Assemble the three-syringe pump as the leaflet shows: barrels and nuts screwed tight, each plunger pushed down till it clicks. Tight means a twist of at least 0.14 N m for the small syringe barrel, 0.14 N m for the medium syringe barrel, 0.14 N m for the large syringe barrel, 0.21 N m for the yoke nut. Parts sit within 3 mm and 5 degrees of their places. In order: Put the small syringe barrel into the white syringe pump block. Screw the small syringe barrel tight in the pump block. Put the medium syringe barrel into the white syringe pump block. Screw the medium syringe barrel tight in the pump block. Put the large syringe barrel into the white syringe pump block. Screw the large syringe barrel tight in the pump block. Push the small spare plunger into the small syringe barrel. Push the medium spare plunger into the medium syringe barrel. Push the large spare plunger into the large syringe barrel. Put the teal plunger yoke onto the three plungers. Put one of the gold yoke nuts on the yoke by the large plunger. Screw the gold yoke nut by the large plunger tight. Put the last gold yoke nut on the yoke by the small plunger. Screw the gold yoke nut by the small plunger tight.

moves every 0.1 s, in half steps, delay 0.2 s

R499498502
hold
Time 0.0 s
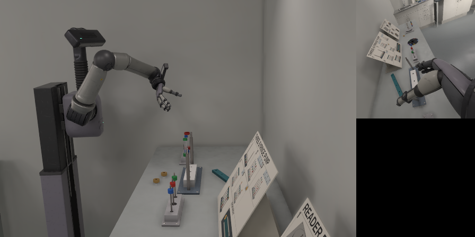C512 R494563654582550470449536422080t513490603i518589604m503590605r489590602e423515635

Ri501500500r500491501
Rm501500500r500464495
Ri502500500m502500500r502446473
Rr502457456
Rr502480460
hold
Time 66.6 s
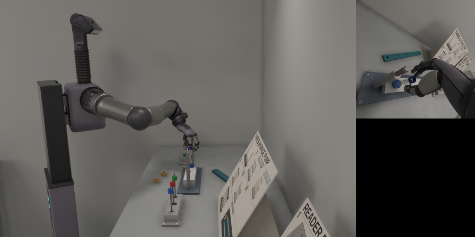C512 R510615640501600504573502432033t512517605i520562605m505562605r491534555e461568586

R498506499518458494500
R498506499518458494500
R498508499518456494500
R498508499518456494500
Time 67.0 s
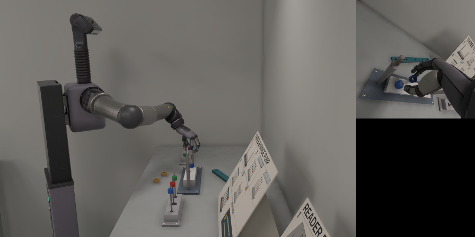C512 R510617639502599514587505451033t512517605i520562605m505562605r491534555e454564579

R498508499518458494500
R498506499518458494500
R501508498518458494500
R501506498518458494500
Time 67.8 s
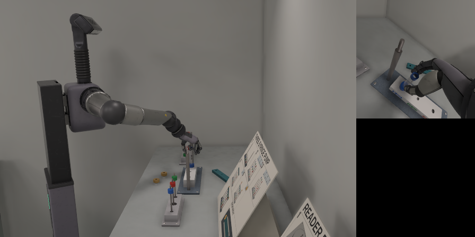C512 R510620639496594533600504500033t512517605i520562605m505562605r491534555e440558570

R503536500
R503558500505488497500
R500566503
R499558502500498500500
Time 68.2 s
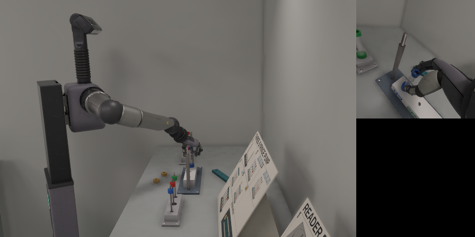C512 R510623639492592539598500519033t512517605i520562605m505562605r491534555e438557569

R499536502
hold
hold
hold
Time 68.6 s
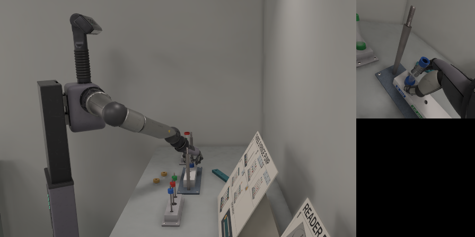C512 R510632639492591540598500520033t512517605i520562605m505562605r491534555e441559571

hold
R497500503
R499502502
R499504502
R499506502
R500506503
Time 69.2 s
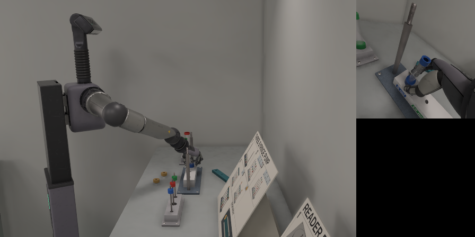C512 R510633639492591540598500520033t512517605i520562605m505562605r491534555e442560571

R500506503
R499506502
R499506502
R499506502
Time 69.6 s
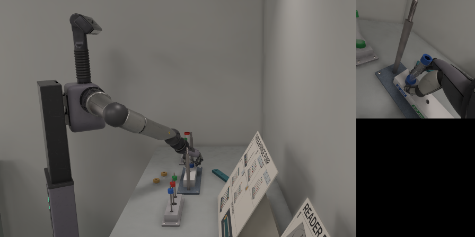C512 R510634639492591540598500520033t512517605i520562605m505562605r491534555e442560571

R499500502
hold
hold
Rm499500501
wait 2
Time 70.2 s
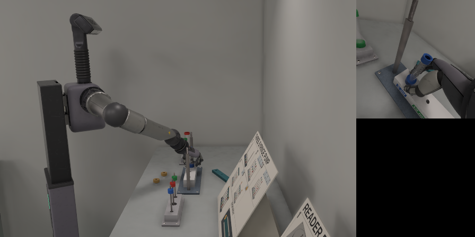C512 R510634639492591540598500520033t512516605i520562605m505562605r491534555e442560571

R499500502
R499498502
R497498503t500505500i500497500m500495500
Ri500496500
Rt500505500i500496500m500494500
Rt500505500i500496500m500495500
Rt500504500i500496500m500495500
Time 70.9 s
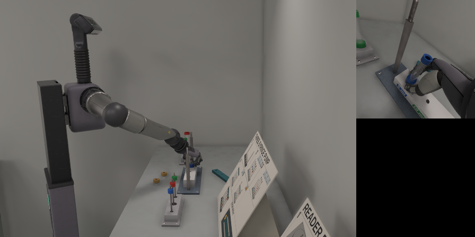C512 R510634639492591540598500520026t512520605i520559605m505558605r491534555e442560571

Rt501500500i500496501m500500499
Rt500501499i499500500m500498499
Rt501510498i499497499m500494498r500500499
Rt502519495i499493498m500490497r500500497
R499498502t503524492i499490497m500488496
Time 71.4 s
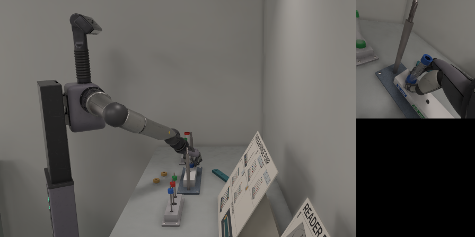C512 R510634639492591540598500520022t512522605i520556606m505557605r491534555e442560571

R499498502500502500500m499488495
R497498503500514500500i498489497m499487495r500500498
R497498503500530500500t502522492r500500498
R496498502500540500500r500500498
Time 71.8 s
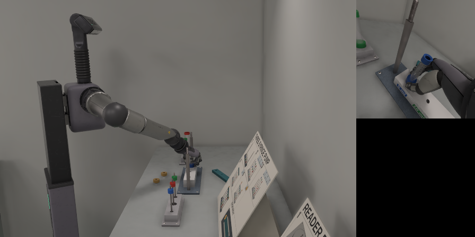C512 R510634639492591540598500519019t512524604i520555605m505556605r491534553e442560571

R496498502500546500500
R497498500500548500500t504522492r500500498
R497498500500546500500
R498498499501532498500t507521493m500485494r500501498
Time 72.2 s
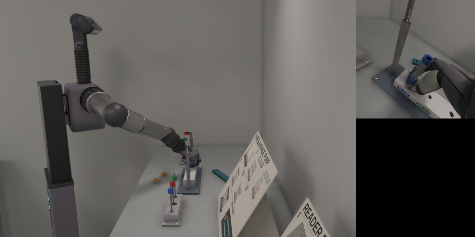C512 R510633639500592540600500498018t509525604i520555605m505557606r491534550e442560571

R498498499501518498500
hold
Rt509521492i498490496r500501499
hold
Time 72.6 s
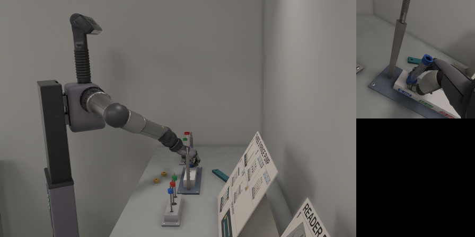C512 R510633639508591540598500481018t508525604i520555605m506557606r491535548e443561571

Rt510521492m498484493r500501499
R500500500500508500500
R497500500500522500500
R497498500500528500500t511522492
hold
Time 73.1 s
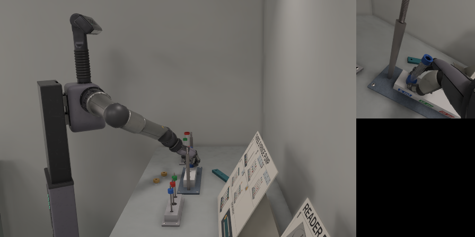C512 R510633639508591540598500480018t509525604i520555605m506557606r491536547e443561572

hold
hold
hold
Rt509517495i498492497m499488495
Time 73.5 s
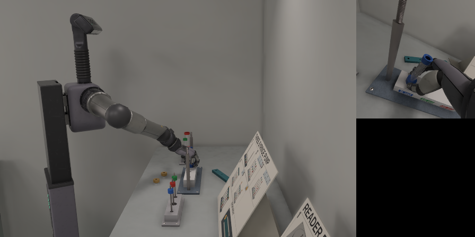C512 R510633639513591539595500469018t509525604i520555605m506556606r491536547e444562572

Rt503506499i499497499m499496499
Rt500499500i500501500m500501500
Rt500498500i500502500m500502500
Rt500497500i500503500m500503500
Rt501496500i500504500m500504500
hold
Rt501497500i500501500m500502499r500499503
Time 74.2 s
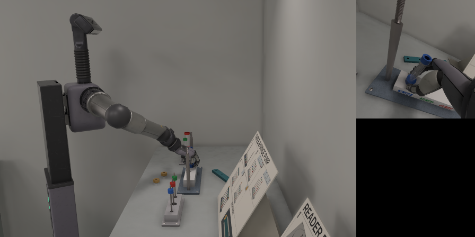C512 R510633639513591539595500468023t509522604i520558605m506559606r491536547e444562572

Rt502499500m500500499r500499504
Rr500499504
Rt502499500r500499505
Ri500501500
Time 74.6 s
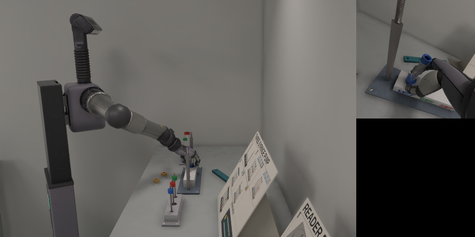C512 R510633639513591539595500468030t510519604i520560605m506562606r491535549e444562572

Rr500499503
hold
Rr500500501
R499486502
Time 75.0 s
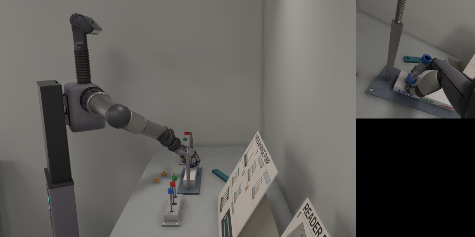C512 R510633639513591539595500468031t512518604i520561605m506561605r491534555e444562572

R499464502
R499436502
R500412503
R499400507498498499500
R497402516494494498500
